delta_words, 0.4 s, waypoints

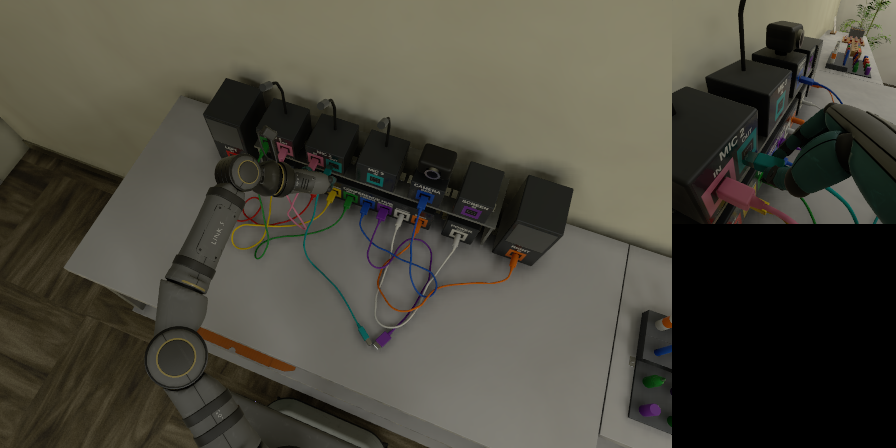R -33 852 505, 23 79 57, 93 1 -38, 3, tips 12 28 104, 13 49 105, 5 38 53. Base. Camera 1000, -1 91 42, 100 1 0

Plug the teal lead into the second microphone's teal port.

R left 1 near 6 close 3t506516494i503485493m500500500 B500500500
